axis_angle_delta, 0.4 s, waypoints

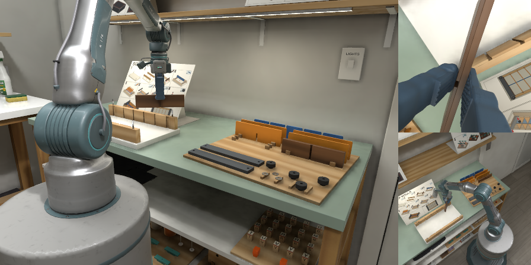R 551 65 149, -1 1 -100, 87 50 0, 11. Base. Camera -437 -474 359, 89 34 -30, 35 -94 1

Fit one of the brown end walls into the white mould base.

position: 0.4 16.4 0.0; rotation: 0.04 0.01 1.00 22.0; gripper: 0.0
base: 0.0 0.0 0.0
